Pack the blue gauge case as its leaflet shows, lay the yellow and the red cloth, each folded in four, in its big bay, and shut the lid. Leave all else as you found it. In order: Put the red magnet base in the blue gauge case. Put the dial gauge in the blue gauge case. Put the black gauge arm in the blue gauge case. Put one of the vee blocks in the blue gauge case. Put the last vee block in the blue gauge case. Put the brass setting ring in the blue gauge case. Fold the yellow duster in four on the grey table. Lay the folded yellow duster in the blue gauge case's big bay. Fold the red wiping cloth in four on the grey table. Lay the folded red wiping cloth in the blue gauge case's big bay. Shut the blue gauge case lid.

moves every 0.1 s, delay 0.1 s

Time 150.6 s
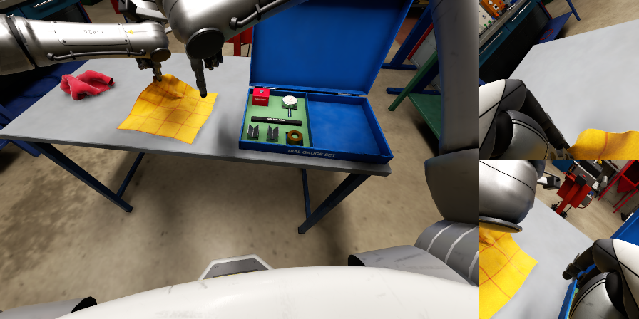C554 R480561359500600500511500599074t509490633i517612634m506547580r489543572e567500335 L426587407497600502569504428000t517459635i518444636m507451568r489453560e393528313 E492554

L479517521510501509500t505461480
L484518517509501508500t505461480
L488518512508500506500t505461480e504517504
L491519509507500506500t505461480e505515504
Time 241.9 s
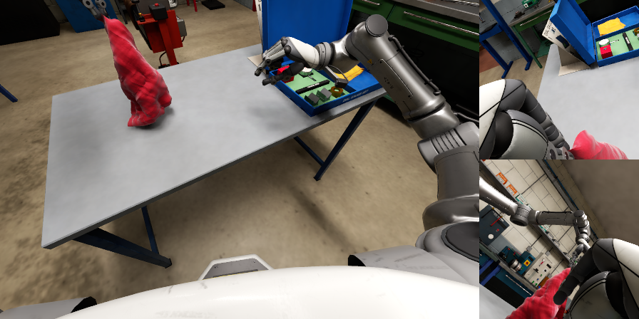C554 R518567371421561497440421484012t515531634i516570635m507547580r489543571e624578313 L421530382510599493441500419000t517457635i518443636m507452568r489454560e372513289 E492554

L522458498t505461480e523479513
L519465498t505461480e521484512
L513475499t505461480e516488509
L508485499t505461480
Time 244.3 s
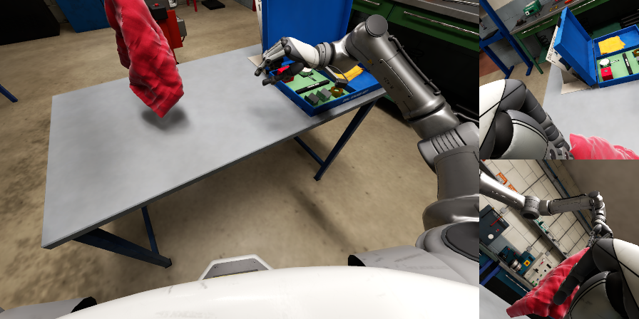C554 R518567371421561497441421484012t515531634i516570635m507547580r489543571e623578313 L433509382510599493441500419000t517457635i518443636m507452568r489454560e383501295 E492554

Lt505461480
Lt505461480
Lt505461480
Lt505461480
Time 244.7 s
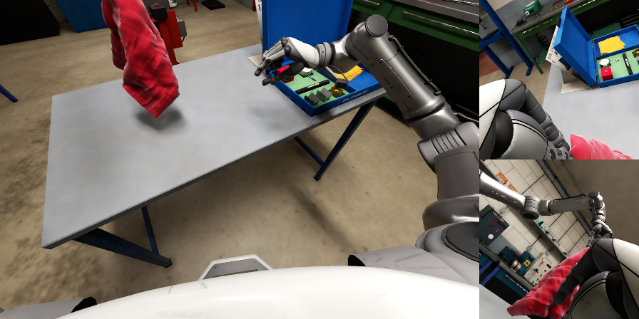C554 R518567371421561497441421484012t515531634i516570635m507547580r489543571e623578313 L433509382510599493441500419000t517457635i518443636m507452568r489454560e383501295 E492554

Lt505461480
Lt505461480
Lt505461480
Lt505461480
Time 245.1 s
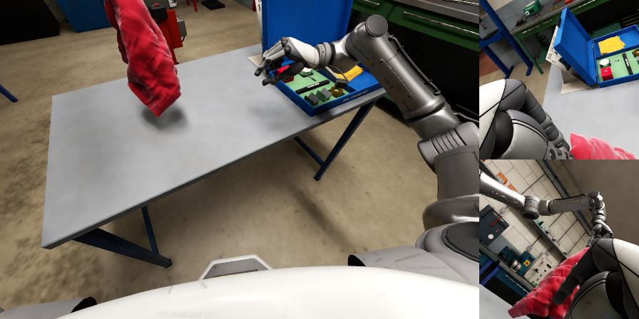C554 R518567371421561497441421484012t515531634i516570635m507547580r489543571e623578313 L433509382510599493441500419000t517457635i518443636m507452568r489454560e383501295 E492554

Lt505461480
Lt505461480
Lt505461480
Lt505461480
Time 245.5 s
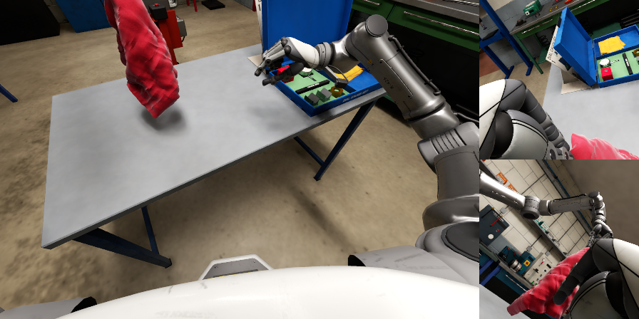C554 R518567371421561497441421484012t515531634i516570635m507547580r489543571e623578313 L433509382510599493441500419000t517457635i518443636m507452568r489454560e383501295 E492554

Lt505461480
Lt505461480
Lt505461480
Lt505461480
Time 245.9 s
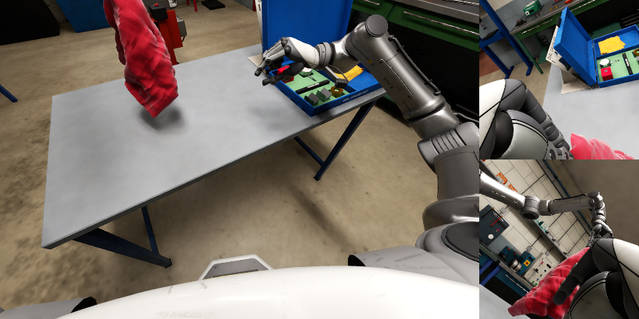C554 R518567371421561497441421484012t515531634i516570635m507547580r489543571e623578313 L433509382510599493441500419000t517457635i518443636m507452568r489454560e383501295 E492554

Lt505461480
Lt505461480
Lt505461480
Lt505461480
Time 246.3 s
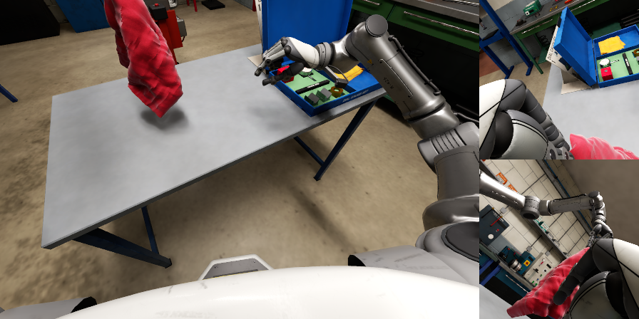C554 R518567371421561497441421484012t515531634i516570635m507547580r489543571e623578313 L433509382510599493441500419000t517457635i518443636m507452568r489454560e383501295 E492554

Lt505461480
Lt505461480
Lt505461480
Lt505461480
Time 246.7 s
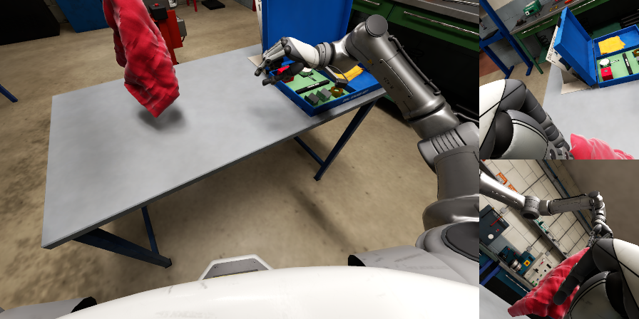C554 R518567371421561497441421484012t515531634i516570635m507547580r489543571e623578313 L433509382510599493441500419000t517457635i518443636m507452568r489454560e383501295 E492554

Lt505461480
Lt505461480
Lt505461480
Lt505461480
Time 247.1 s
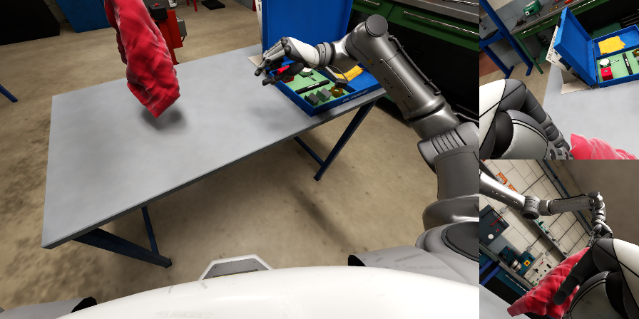C554 R518567371421561497441421484012t515531634i516570635m507547580r489543571e623578313 L433509382510599493441500419000t517457635i518443636m507452568r489454560e383501295 E492554

Lt505461480
Rt500497500i500502500 Lt505461480
R499499498498501500500t499494500i500506500 L501499498500502500500t505461480
R499498498495502500500t499491500i500509500 L504499497500504500500t505461480
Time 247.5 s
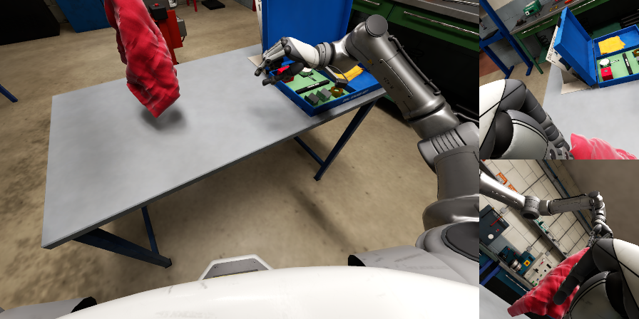C554 R518567371421561497441421484012t515531634i517571635m507547580r489543571e623578313 L433509382510599493441500419000t517457635i518443636m507452568r489454560e383501295 E492554

R499498498491503499500t499492500i500508500 L508498496501508501500t505461480
R498498498487504499500e502499499 L512497494501512502500t505461480
R497497497482505499500e502502497 L515496493501515502500t505461480
R497497496479507499500 L518496493501517502500t505461480i508538479
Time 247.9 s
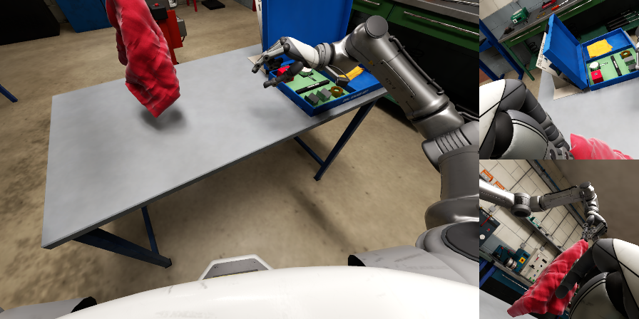C554 R517566370421561492439421497026t514521634i517580635m507547580r489543571e625577312 L436508380507599493432499427000t517457635i518443636m507452568r489454560e386501297 E492554

R497497496478507499500 L519496492501518502500t505461480
R497498496478507499500 L519496491501519502500t505461480
R496497496478507498500 L519496492502519502500t505461480
R496497496479507498500 L519496492501519502500t505461480
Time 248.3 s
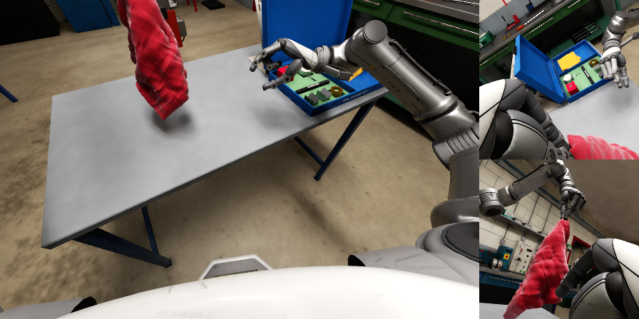C554 R516566369421558480439426529027t514521634i517581635m507547580r489543571e628573310 L444507378502600493415498447000t517457635i518443636m507452568r489454560e391501301 E492554

R497497496479508498500e508482497 L518496492501518502500t505461480
R497498496478508499500e507484497 L519496492501518502500t505461480
R496497496478507499500 L519496491501519502500t505461480
R496497496478507499500 L518496491501519502500t505461480e523495510
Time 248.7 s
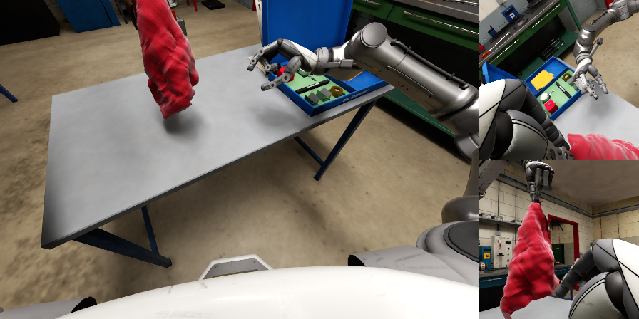C554 R515565367420552471442442558027t514521634i517581635m507547580r489543571e632564309 L452505375497600495404496473000t517457635i518443636m507452568r489454560e399500306 E492554

R497497496478507498500 L518496492501519502500t505461479i508538478e525494509
R497498495478507498500 L518496491501518502500t505461479
R497498495478508498500 L518496491501518502500t505461480
R496498496479507498500 L517496492501518502500t505461480
